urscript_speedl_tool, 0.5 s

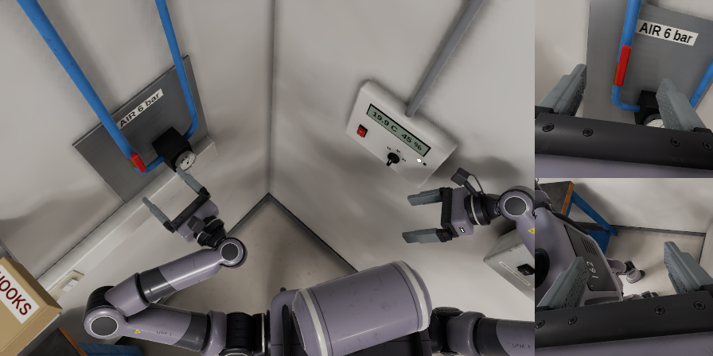R 331 878 280, -74 67 7, 32 26 91, 94. L -220 849 339, -73 -7 68, 68 -2 73, 87. Camera 2241, 1 92 39, 100 -1 0

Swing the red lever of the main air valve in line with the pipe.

speedl(in_tool([0.000, 0.000, 0.000, 0.00, 0.00, 0.00]), a=5) # right
rq_move(0) # right
speedl(in_tool([-0.001, 0.000, -0.010, 0.00, 0.00, 0.00]), a=5) # left
rq_move(0) # left
